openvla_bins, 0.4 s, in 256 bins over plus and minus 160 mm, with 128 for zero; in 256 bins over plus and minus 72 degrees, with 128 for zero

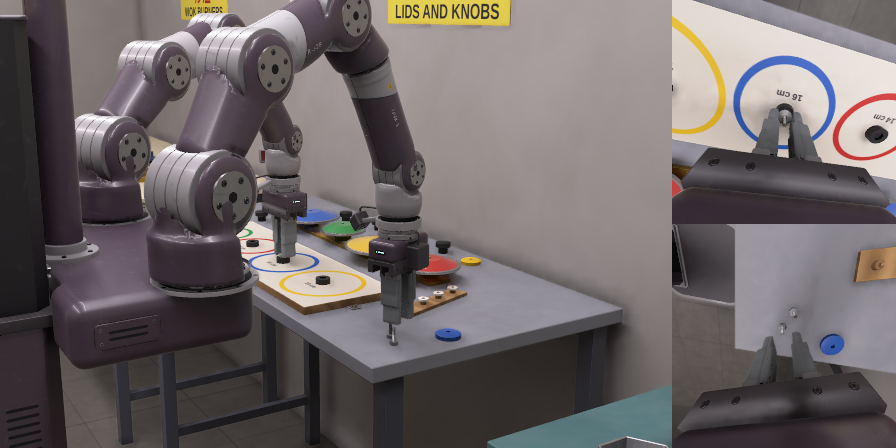R 97 137 1372, 1 97 24, 62 -19 76, 24. L -103 52 1788, 1 97 23, -55 -19 81, 18. Base. Camera 512, -1 -97 -24

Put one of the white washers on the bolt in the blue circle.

128 140 130 128 127 128 66 128 128 128 128 128 128 33 128 128 128
